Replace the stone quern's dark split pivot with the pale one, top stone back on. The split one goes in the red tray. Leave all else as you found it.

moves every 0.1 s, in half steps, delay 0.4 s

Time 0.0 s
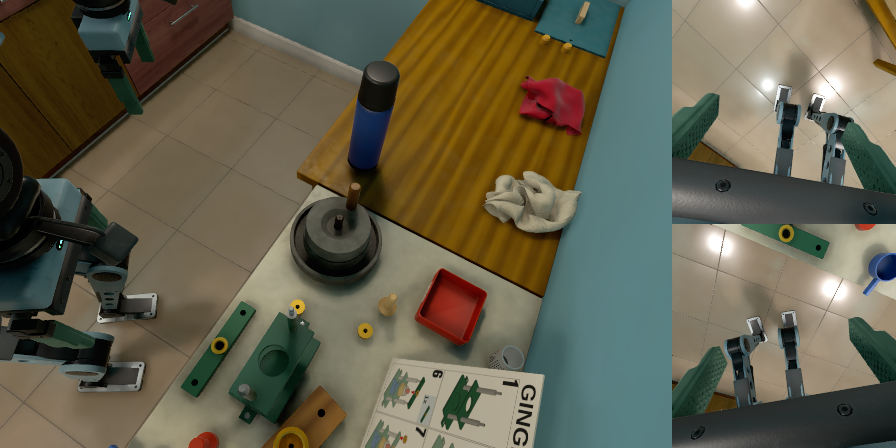C561 R439607286501600500508500400110e425565210 L428614374499600500508500400110e402573444

hold
B502502498
B509507493
B518513486
B527519479
B534524474
B540528469
B544531466
B546533464
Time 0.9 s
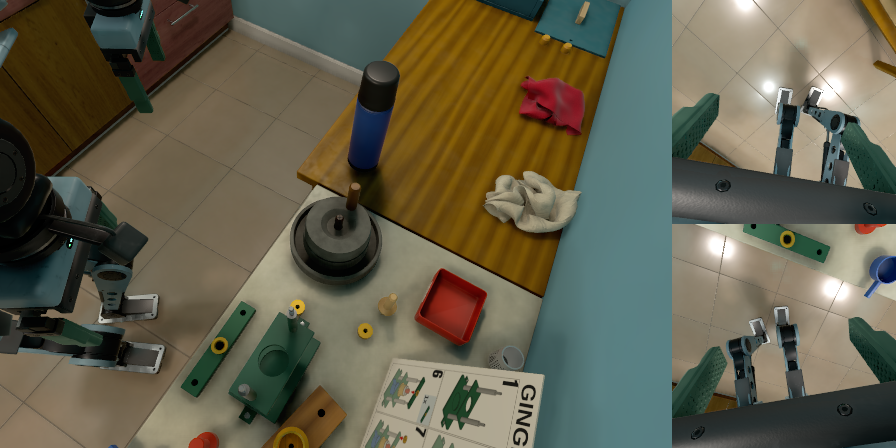C561 R443607287501600500505500400110e426565211 L434614375500600500505500400110e408573446

B546532464
B545531465
B542529467
B537526471
B531522476
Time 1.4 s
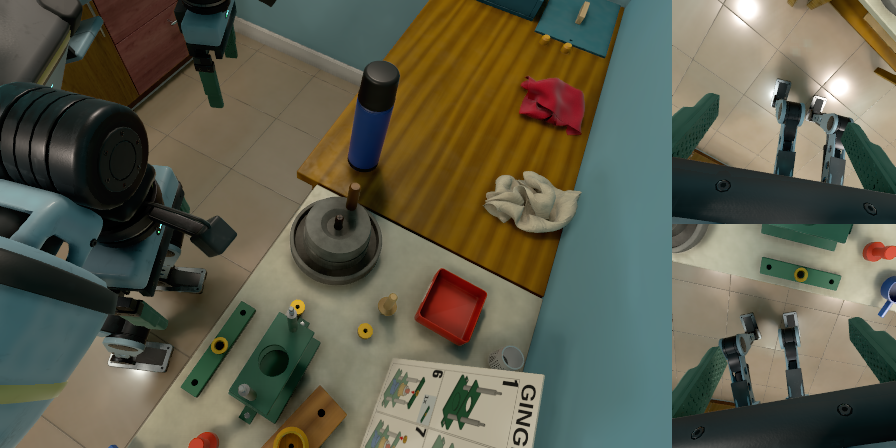C561 R461607292501600500493500400110e434565218 L463614380499600500492500400110e444573453

B523516482
B514510489
B505504495
hold
hold
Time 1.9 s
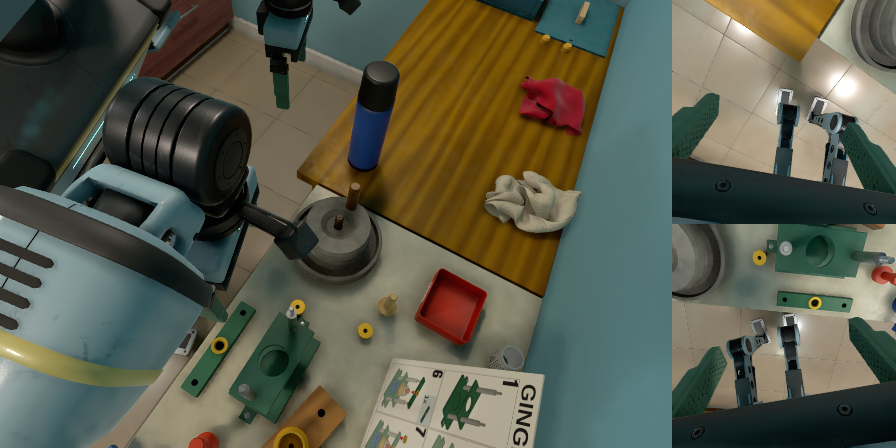C561 R479607294500600500481500402110e444565224 L491614381499600500481500402110e484573456

hold
hold
hold
hold
hold
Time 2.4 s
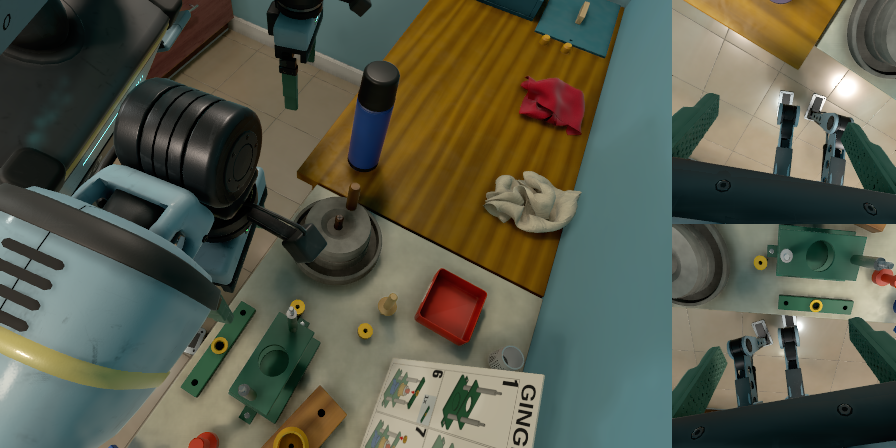C561 R479607293501600500480500402110e444565224 L492614380499600500480500402110e486573455

L507502489500500500491
L514506475500500500466
L526512451
L538516432500500500460
L547520419500502500469
L552524413500502498472
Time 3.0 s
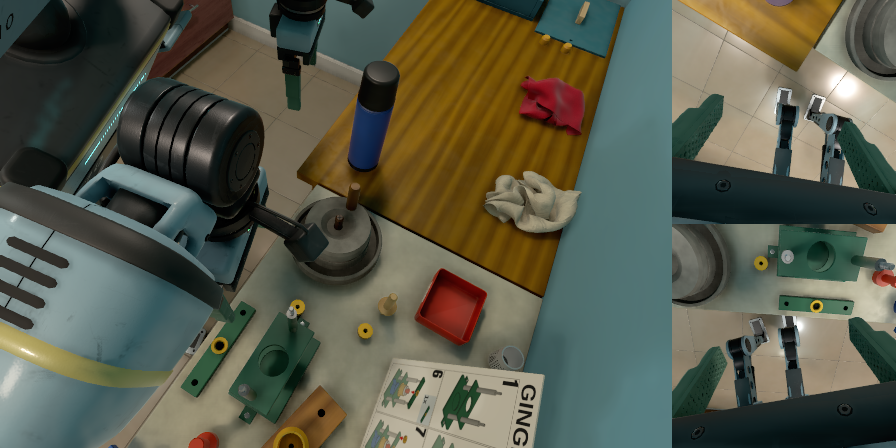C561 R479607293501600500480500402110e444565224 L493614379499600500480500402096e487573455

L554526411e532502413
L552526413e526504413
L545526421e519506424
L538524432e514510434
L526516453
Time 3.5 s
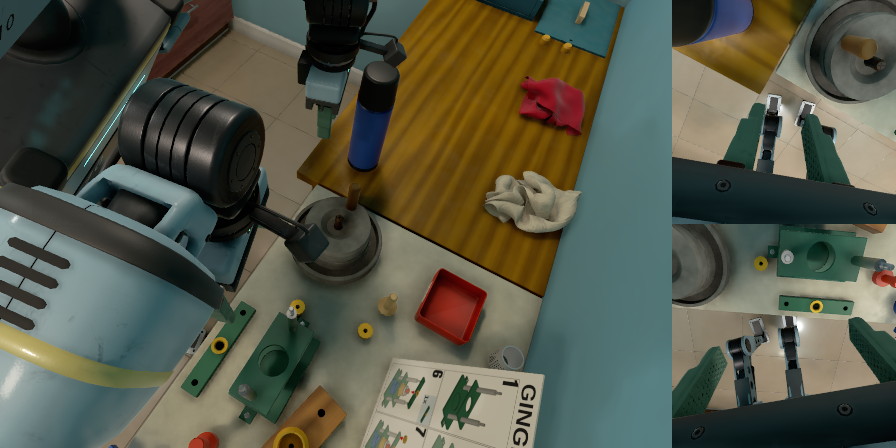C561 R479607293501600500480500402110e444565224 L505620359499600501479501402034e497574437

L517510472
L509504489
hold
L500500500
hold
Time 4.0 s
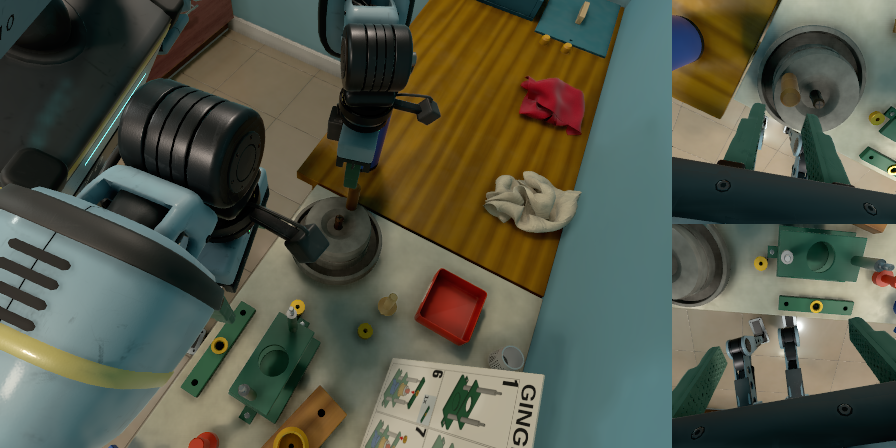C561 R479607293501600500480500402110e444565224 L515625341500600501479501402034e502576417

hold
L500508500
L502520500
L504536500
L504548500
L502554500
L500554502
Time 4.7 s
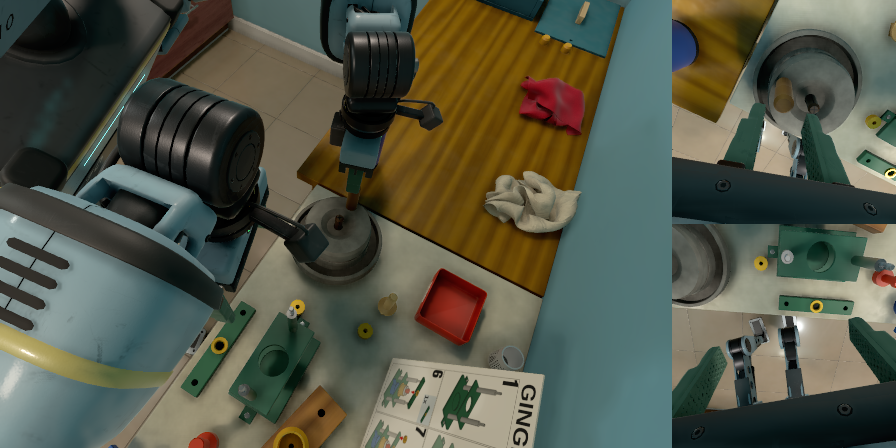C561 R479607293501600500480500402110e444565224 L516627340500600500479500402034e502577415

L500550500
L500542500e502516500
L500530500
L500516500
L500508500
